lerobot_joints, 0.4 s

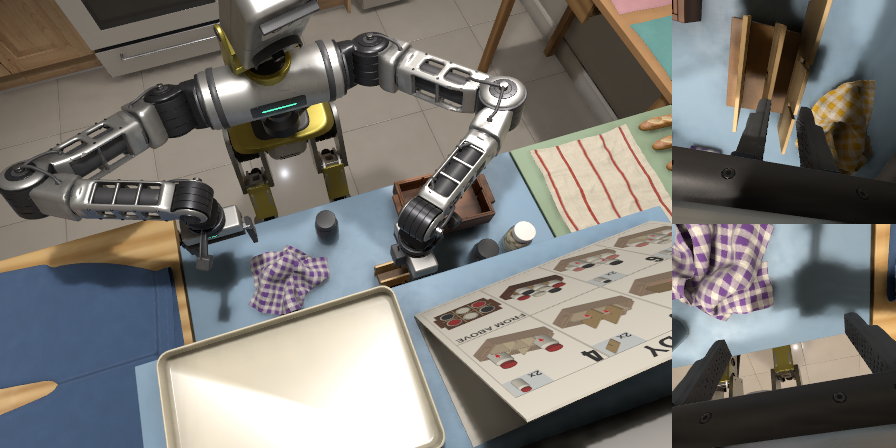R joints 118 55 -102 128 -71 89 -109, 327 -188 981, 0 0 -100, 0 -100 0, 110. L joints 104 41 -98 98 94 -85 147, 488 174 952, 14 0 -99, 99 0 14, 26. Torso joints 350. Base. Camera 713 -22 1849, -38 7 -92, 28 96 -4
{"right_j1.pos": 118.4, "right_j2.pos": 54.9, "right_j3.pos": -102.4, "right_j4.pos": 128.3, "right_j5.pos": -70.6, "right_j6.pos": 88.8, "right_j7.pos": -108.6, "right_grip.pos": 100, "left_j1.pos": 103.8, "left_j2.pos": 40.8, "left_j3.pos": -98.3, "left_j4.pos": 97.7, "left_j5.pos": 93.9, "left_j6.pos": -84.9, "left_j7.pos": 146.5, "left_grip.pos": 24, "t1.pos": 350.4, "forward.pos": 0.0, "left.pos": 0.0, "turn_left.pos": 0.0}

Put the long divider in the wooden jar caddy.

{"right_j1.pos": 118.4, "right_j2.pos": 54.9, "right_j3.pos": -102.4, "right_j4.pos": 128.2, "right_j5.pos": -70.5, "right_j6.pos": 88.9, "right_j7.pos": -108.6, "right_grip.pos": 100, "left_j1.pos": 100.7, "left_j2.pos": 37.8, "left_j3.pos": -100.7, "left_j4.pos": 90.2, "left_j5.pos": 93.0, "left_j6.pos": -81.6, "left_j7.pos": 142.1, "left_grip.pos": 20, "t1.pos": 350.1, "forward.pos": 0.0, "left.pos": 0.0, "turn_left.pos": 0.0}
